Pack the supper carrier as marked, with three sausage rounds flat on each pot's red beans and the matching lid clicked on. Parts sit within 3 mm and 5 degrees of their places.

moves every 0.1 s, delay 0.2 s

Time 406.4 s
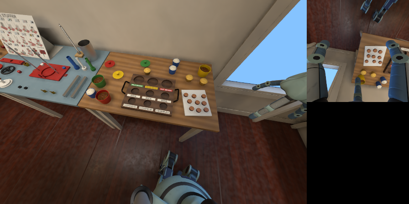C561 R605584296501600501414500551142t500418647i571541647m429541647e554504227

hold
B501502502
B505507509
B510513518
B514520526
B518526533
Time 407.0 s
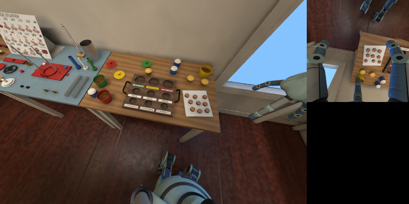C561 R605583296501600501414500551142t500418647i571541647m429541647e554504227

B521530538
B523533542
B524535545
B523536545
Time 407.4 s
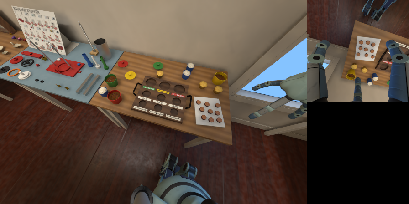C561 R605584296501600501414500551142t500418647i571541647m429541647e554504227

B522534543
B521531540
B519527535
B515522529
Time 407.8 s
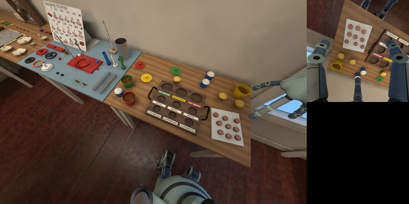C561 R605583296501600500414500551142t500418647i571541647m429541647e555504225

B512517522
B507510513
B503504506
hold
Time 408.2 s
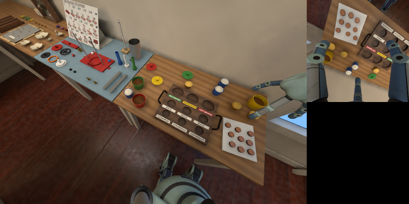C561 R605583296501600500414501551142t500418647i571541647m429541647e555504227

hold
hold
hold
R506500507500503500500t500507500i494497500m506497500
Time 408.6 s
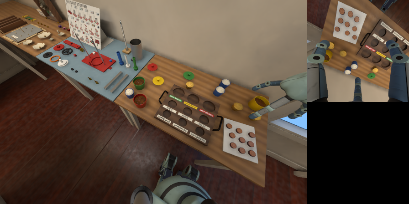C561 R605584296501600501414500551142t500418647i571541647m429541647e554504227

R514500514500507500500t500512500i490494500m510494500
R522501523500511500500t500511500i490494500m510494500
R527501530500513500500t500509499i491495499m509495499
R531504534500515500500t500506500i491495500m509495500
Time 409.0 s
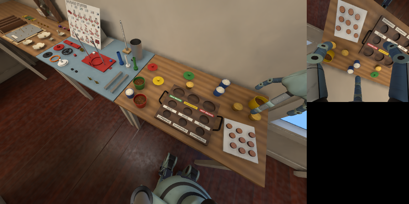C561 R609583300501600501417500556129t500427647i563536647m437536647e557505230

R532509534500516500500t500505500i490495500m510495500
R530518532500516500500t500505500i490494500m510494500
R526527528500514500500t500507500i490494500m510494500
R522536523500511499500t500508500i490494500m510494500
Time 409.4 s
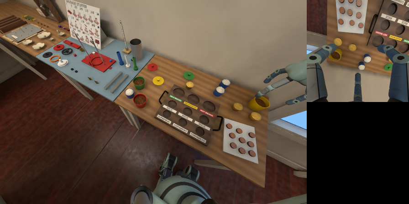C561 R623586314500600500432500574107t500436647i552530647m448530647e568513244

R517541518501509499500t500508500i496498500m504498500
R512544513501507500500t500508500i496498500m504498500
R509546509501505500500t500508500i497498500m503498500
R506547506500504499500t500509500
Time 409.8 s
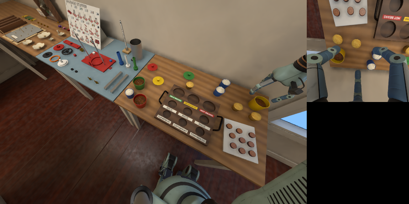C561 R631602323500600500445500584086t500445647i542525647m458525647e578523256

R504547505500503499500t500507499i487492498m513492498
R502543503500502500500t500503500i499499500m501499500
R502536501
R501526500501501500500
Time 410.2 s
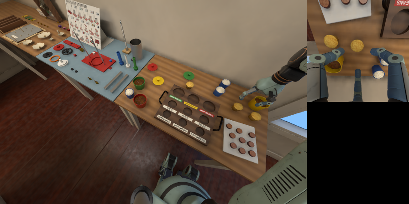C561 R634623326500600499450501587068t500455646i535520646m465520646e583530262

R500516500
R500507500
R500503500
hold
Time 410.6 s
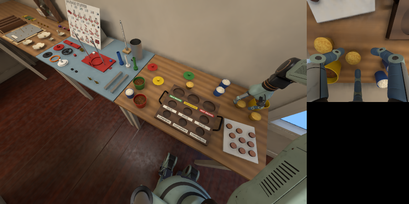C561 R634633326500600500451500587074t500455647i539522647m461522647e585534265

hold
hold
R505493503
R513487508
